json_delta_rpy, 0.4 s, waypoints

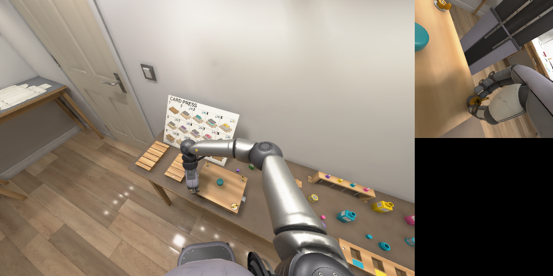R 383 24 871, 1 0 -100, -100 -1 -1, 16, tips 10 24 104, 20 52 105, 6 53 107, -8 36 47. Base. Head -5 49. Camera 129 -8 1498, 66 -6 -75, -9 -100 0

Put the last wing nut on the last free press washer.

{"arm": {"position": {"x": -1.2, "y": 0.9, "z": 2.1}, "rotation": {"roll": 0.4, "pitch": 0.8, "yaw": -41.4}, "grip": 0.17, "thumb": {"thumb_x": 0.6, "thumb_y": 0.6, "thumb_z": 0.0}, "index": {"index_x": 0.0, "index_y": 0.5, "index_z": 0.1}, "middle": {"middle_x": -1.5, "middle_y": -5.9, "middle_z": -3.6}, "ring": {"ring_x": 0.0, "ring_y": -0.4, "ring_z": 0.4}}, "base": {"forward": 0.0, "left": 0.1, "turn_left": 0.0}}
